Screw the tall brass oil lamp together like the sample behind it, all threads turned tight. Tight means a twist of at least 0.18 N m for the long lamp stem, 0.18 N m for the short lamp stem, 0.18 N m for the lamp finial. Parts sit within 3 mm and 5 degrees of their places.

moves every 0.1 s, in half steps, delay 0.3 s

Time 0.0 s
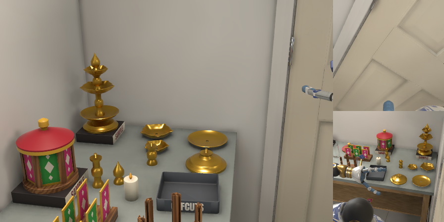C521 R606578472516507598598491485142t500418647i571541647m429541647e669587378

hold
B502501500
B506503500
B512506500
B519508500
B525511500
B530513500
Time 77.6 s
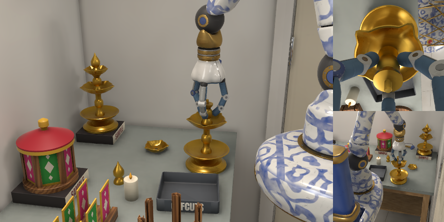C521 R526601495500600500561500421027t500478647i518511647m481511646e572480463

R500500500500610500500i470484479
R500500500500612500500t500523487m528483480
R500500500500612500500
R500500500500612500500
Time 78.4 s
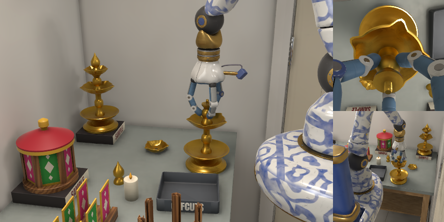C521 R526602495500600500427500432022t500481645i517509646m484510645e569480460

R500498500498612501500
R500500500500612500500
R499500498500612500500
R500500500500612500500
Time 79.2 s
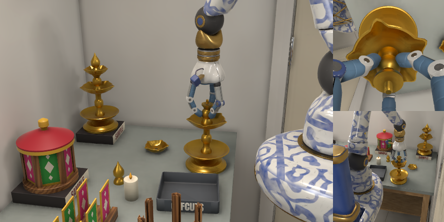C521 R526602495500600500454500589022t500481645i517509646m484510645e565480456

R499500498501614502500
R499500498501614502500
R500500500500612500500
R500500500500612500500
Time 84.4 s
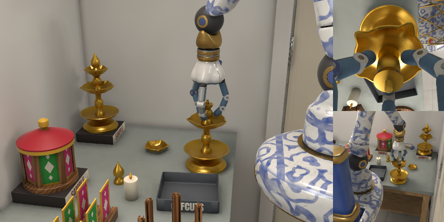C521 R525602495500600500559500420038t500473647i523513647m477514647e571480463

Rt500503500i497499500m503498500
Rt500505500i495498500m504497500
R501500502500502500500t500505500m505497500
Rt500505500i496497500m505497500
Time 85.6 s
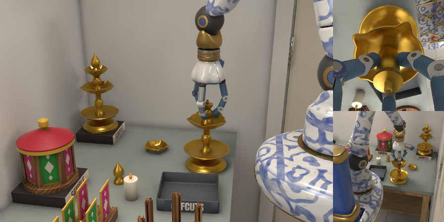C521 R526602495500600500548500413024t500480646i517509646m483511647e571480463

R500500500500614500500t500523487i471485480m528481479
R500498500500614500500t500524487i470484479m529481478
R500498500500612500500
R500498500500612500500m529480478
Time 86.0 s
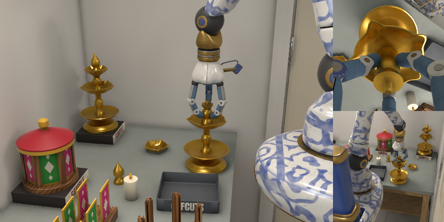C521 R526602495500600500471500404023t500481646i517509646m484511646e570480461

R500498500500614500500
R500498500501614502500
R500498500501614502500
R500498500500614500500
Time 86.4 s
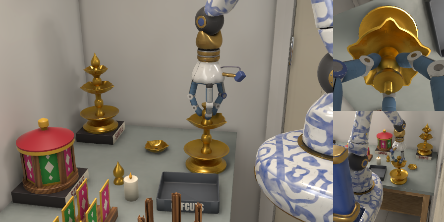C521 R526602495500600500408500460022t500481646i516509646m484511646e568480459

R500498500500612500500
R500498500500612500500
R501498502498614501500
R502498499501614502500
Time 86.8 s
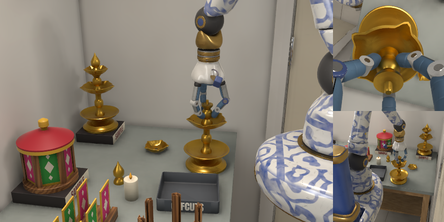C521 R526602495500600500411500545022t500481646i516509646m483510646e566480457

R502498499501614502500e486500482
R502498499500614500500
R500498500500612500500
R502498499500612500500
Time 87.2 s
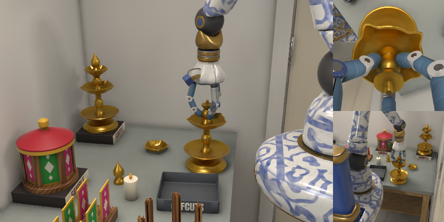C521 R526602495500600500477500597022t500481646i517509646m484511646e564480455

R502500499500614500500
R502500499500614500500
R502498499501612502500
R502498499500614500500i469485478m528479478
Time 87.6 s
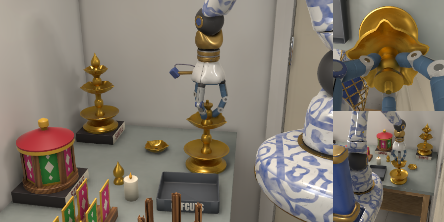C521 R526602495500600500560500580022t500481646i517509646m484511646e560481451

R502500499500614500500
R500500500500612500500
R499498498500612500500
R499498498500614500500
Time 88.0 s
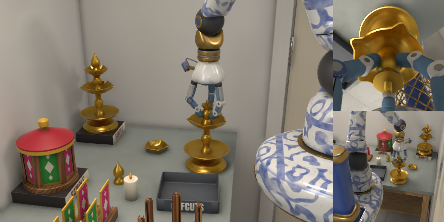C521 R526602495500600500600500506022t500481646i516509646m483510646e557482447

R502500499500606500500e467520466
R500498500500564500500
R500498500500522500500
hold
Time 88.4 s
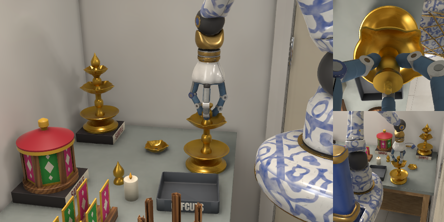C521 R526602495500600500569500428022t500481646i516510646m483510646e551485442

hold
hold
R499498498500498500500t500519491i477488486m523484485e494504491
R499498498500496500500t500507497i492495496m509494496e491506488
R499498498500492500500t500499500i501500500m500501500e493504492
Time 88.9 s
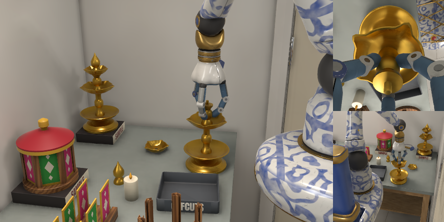C521 R526602495500600500554500416022t500481646i516510646m483510646e549486438

R500498500500484500500t500499500i501501500m499501500e497502497
R500500500500464500500t500499500i501501500m499501500
R500500500500440500500t500499499i501501499m499501499
R500498500499412498500t500495499i505502499m495503499
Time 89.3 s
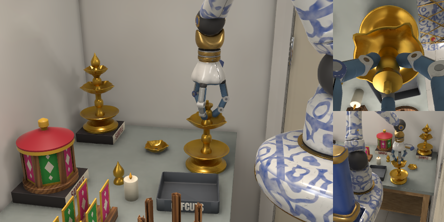C521 R526602495500600500556500417025t500479647i517510646m482510647e547487437

R500498500501394497500t500494500i506502500e535480534
R500500500502388499500t500496500
R500500500500386500500i502501501m499501501
R500498500500386500500
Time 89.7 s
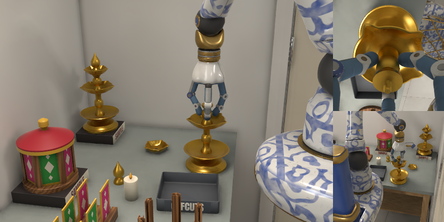C521 R526602495500600499587499451031t500476646i519512646m480512646e550485440

R500498500500386500500
R502500499500384500500
R500500500500394500500
R498498501500434500500
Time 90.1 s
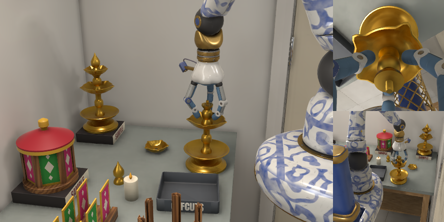C521 R526602495501600500594499535039t500472646i524514647m476514647e557482447

hold
R500500500
hold
Rt500501501i497498500m503498500
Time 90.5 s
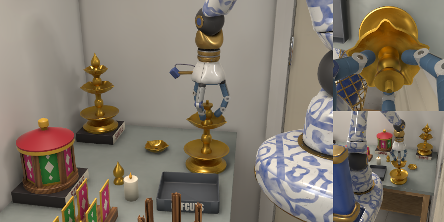C521 R526602495500600500546500589039t500472646i524514647m476514647e561481450

Rt500504501i495497500m505497500
Rm505497500
Rt500506500i495497500m505497500
Rt500506500i495497500m505497500
Rt500506500i495497500m501499500
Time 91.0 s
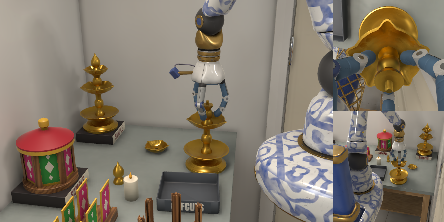C521 R526602495500600500546500589035t500474647i522513647m479512647e561481450

Rt500502499i497498498m503498498
Rt500511495i486492492m515491492
Rt500519490i476486484m526485484
Rt500522488i472484481m529484481
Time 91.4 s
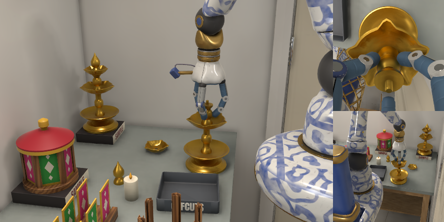C521 R526602495500600500546500589026t500479648i518511648m481511648e561481450

R500498500500504500500
R500498500500524500500t500522488i472484481m529484480
R500500500498550501500m529483480
R500500500498574501500t500522487i471484479m529482479
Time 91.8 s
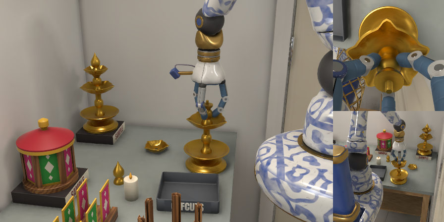C521 R526602495500600500546500589023t500481646i517510646m483510647e560481450

R500500500500590500500t500523487i470484479
R498500501500592500500t500524486i467485478m529480478
R499500503500584500500i466487478m527478479
R501500502500566500500m527479478
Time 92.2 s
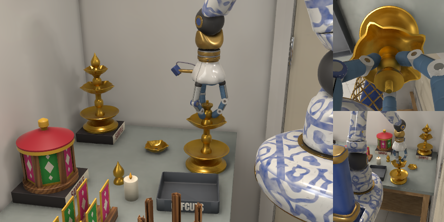C521 R526602495500600499580500561023t500481646i519508646m486512646e559481449

R501500502500550500500
R501500502500528500500
Ri465488478m526478479
hold
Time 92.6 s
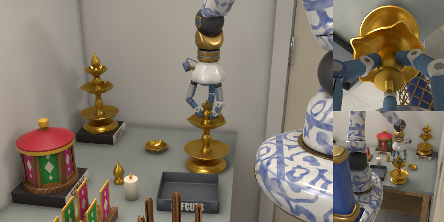C521 R526602495500600499600500508022t500481646i519508646m486511646e556482446

hold
R501500502500516500500
R501500502500530500500i465489477m526477478
R501500502500520500500
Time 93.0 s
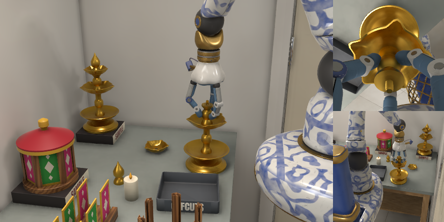C521 R526602495500600500600500500022t500481646i519507646m486512646e555483445

R501500502500508500500i464490477m525476478
hold
hold
R501500502500500500500t500513494i481493491m514488491
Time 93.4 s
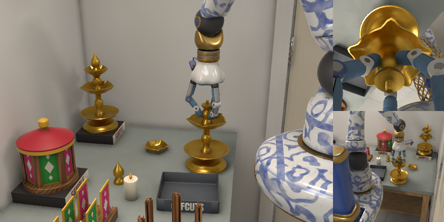C521 R526602495500600500599500487022t500481646i519507646m486512646e554483444

Rt500499500i499500500m501500500
R501500502500498500500i501500500m499500500
Rt500499500i501501500m499500500
Rt500499500i501501500m499500500
R501498502t500498500i502502500m499501500
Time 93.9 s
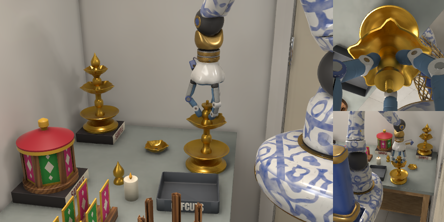C521 R526602495500600500599500486026t500479646i520508647m485513647e554483444

R501482502t500491500i506505500m491503500
R500464500500502500500t500491500i505505500m489503499
R501448497t500495500i503505500m492501499
R501444497m497500500
R500454500
